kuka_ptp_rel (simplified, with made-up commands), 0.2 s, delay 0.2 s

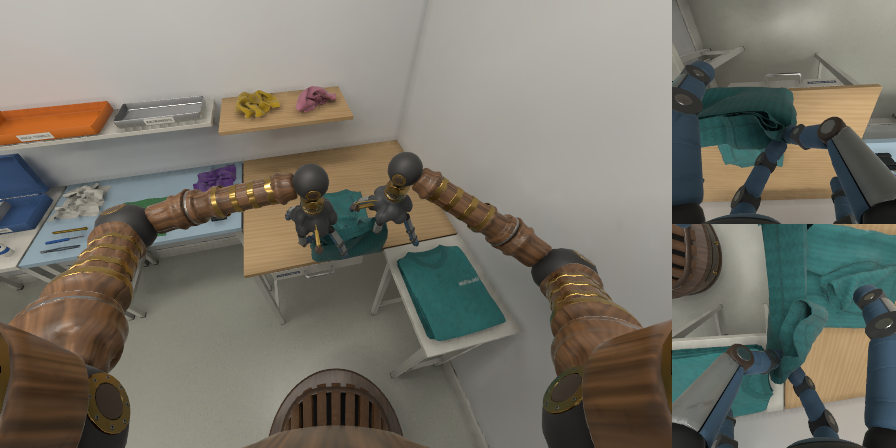R joints 50 57 -85 118 54 -102 92, 624 -156 1029, 17 4 -98, 84 -53 12, 1, tips 0 -10 176, 116 0 177, 2 10 174, -127 0 173. L joints 37 67 -93 121 58 -100 46, 576 66 1034, 17 4 -98, -81 58 -12, 0, tips 0 11 174, 116 0 177, 0 -8 172, -116 0 177. Torso joints 459. Base. Head 0 52. Camera 109 -1 1697, 61 0 -79, 0 -100 0

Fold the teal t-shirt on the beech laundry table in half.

R: PTP_REL {A1 0.07, A2 -0.01, A3 -0.02, A4 0.19, A5 -0.02, A6 -0.06, A7 0.08}
R: GRIP(0.0)
L: PTP_REL {A1 0.02, A2 0.00, A3 -0.01, A4 0.17, A5 -0.02, A6 -0.07, A7 0.12}
SET_base({forward 37.1, left 7.3, turn_left -0.18})
